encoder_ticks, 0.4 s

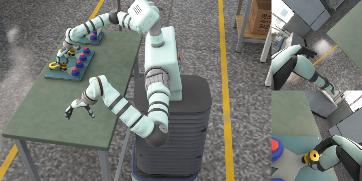R joints 81 63 -72 80 98 -52 21, 650 -237 866, -1 -1 -100, 87 49 -1, 22, tips 11 22 104, 17 58 105, 4 55 105. L joints -10 89 57 119 125 -107 61, 391 426 1088, 0 0 -100, -100 0 0, 81, tips 13 10 103, 18 -89 104, 3 -89 105. Torso joints 186. Base. Camera 100 1316 2022, 5 -75 -66, -100 -4 -2
2968,2759,1226,2957,3167,1455,2289,22,11,22,104,17,58,105,4,55,105,1937,3060,2691,3406,3471,832,2739,81,13,10,103,18,-89,104,3,-89,105,186,0,0,2048

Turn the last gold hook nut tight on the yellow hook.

3056,2694,1119,3025,2925,1140,3229,6,15,33,102,17,53,104,4,53,104,1938,3061,2688,3404,3468,835,2736,81,13,10,103,18,-89,104,3,-89,105,186,0,0,2048
